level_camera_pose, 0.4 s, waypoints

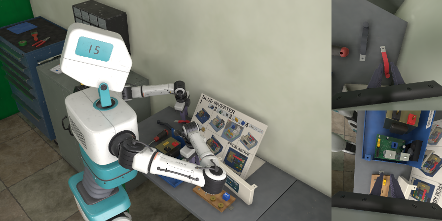R 104 1179 1197, 12 98 14, 72 -18 68, 24. L 70 1221 1667, 12 95 29, 36 -31 88, 29. Base. Camera 1285, -2 58 82, 100 4 0
R526795549512598514572482568024 L517805667512595529536469588029 B500500500

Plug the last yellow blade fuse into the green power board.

R537803541501600501572498569024
